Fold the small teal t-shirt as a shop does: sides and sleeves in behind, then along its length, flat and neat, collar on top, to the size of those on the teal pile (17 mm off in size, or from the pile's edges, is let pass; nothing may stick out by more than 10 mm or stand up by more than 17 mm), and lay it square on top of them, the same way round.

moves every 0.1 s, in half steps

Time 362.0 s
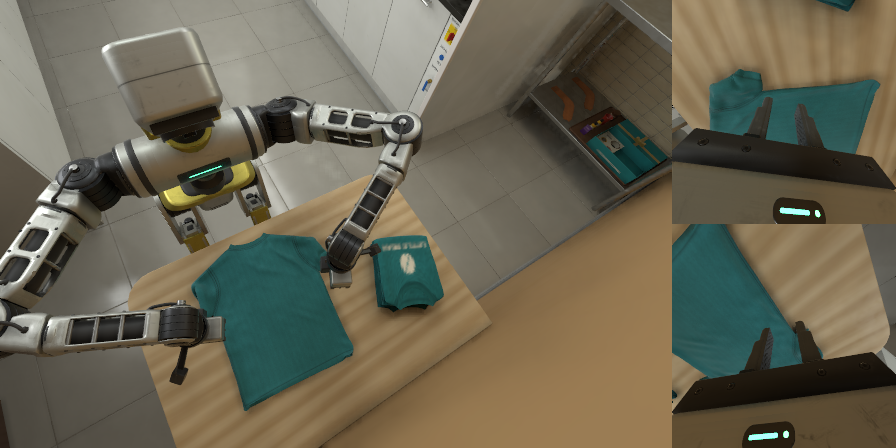C564 R456710269501600500401501484033e383652264 L531710309500600500509500400033e562638372

R467500551500466500500 L478500561502506500500
R467502549502466500500 L480500559502508500500
R469502547502466502500 L482500555500508500500
R471502545500466502500 L481502553500506500500
R471502543500468500500 L481504549502506500500
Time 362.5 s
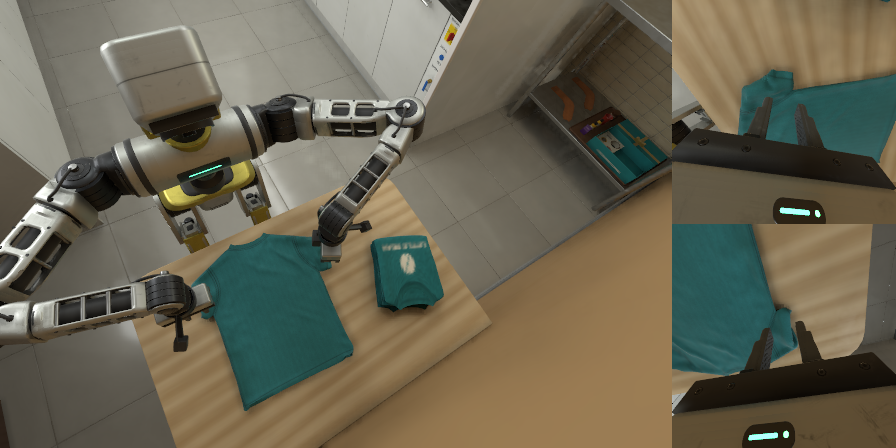C564 R448710281501600500411501455033e376652266 L526710324500600500503500400033e564639384

R473504541502470500500 L483506546502506500500
R477506537502470500500 L485506542500506500500
R479506533500470500500 L487506540500506500500e503500530
R481506529500470500500 L489506536e501502522
R483508527500472502503 L489508530502504500503
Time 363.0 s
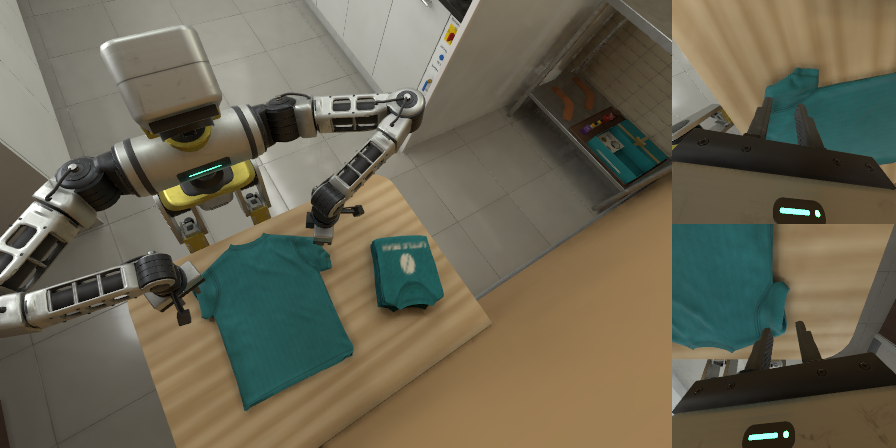C564 R440711292501600500430501429033e372653267 L521711337500600500497500400033e565640391

R485510522500474502500 L491510524500506500500
R488510516500474500500 L493512520500506500500
R492512510500476500500 L494512514500504500500
R494512506500478500500 L498512508502504500500
R498508504500486500500
